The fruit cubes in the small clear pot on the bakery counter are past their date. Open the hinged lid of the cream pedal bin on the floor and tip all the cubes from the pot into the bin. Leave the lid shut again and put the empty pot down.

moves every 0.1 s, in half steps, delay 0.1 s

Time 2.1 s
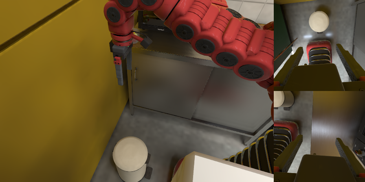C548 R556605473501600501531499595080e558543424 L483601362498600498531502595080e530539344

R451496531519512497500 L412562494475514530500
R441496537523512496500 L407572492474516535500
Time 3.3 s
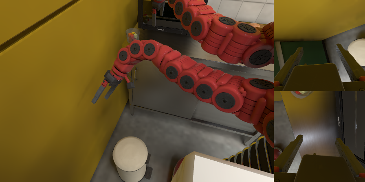C548 R525605490506592539554465577080e539550418 L453642364441576473542558570080e532584352

R434508518524514514500 L519600510489540526500
R435508515523514517500 L532604505490542524500
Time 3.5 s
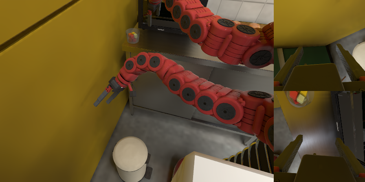C548 R518606493504589546559461571080e536554416 L454652366430568478545565561080e537602346

R436510512523514517460 L546608500490544519500
R439512509521514518460 L562610493492546514500
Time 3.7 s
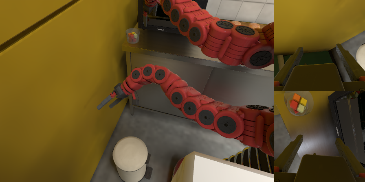C548 R514607494503587550563460567080e535555416 L456659366425564483547569556080e539608342

R438516507520512521460 L575610486491544509500
R440518503519512522460 L584606479492544507500
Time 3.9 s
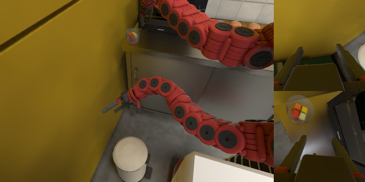C548 R508608495501584555567459562054e533558414 L461668366422561491551572547080e541619333

R443520500518510524473 L591600475491542505500
R444520499518510524500 L596594472490542503500
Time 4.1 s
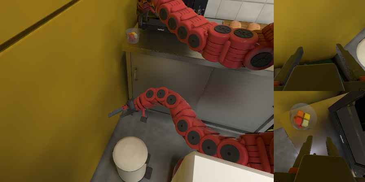C548 R503610495498581558572461557025e531561413 L468676365420560499555574539080e544628323

R448524497516510525500 L600588470491540500500
R451526495514510526500 L603586464490538499500
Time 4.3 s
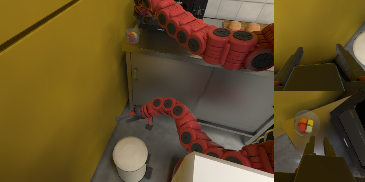C548 R499612495494578562576463553020e530565411 L476684363420559507558576530080e548635314

R452526492513508527500 L607582466489536497500
R455528488511508528500 L611580464488536495500
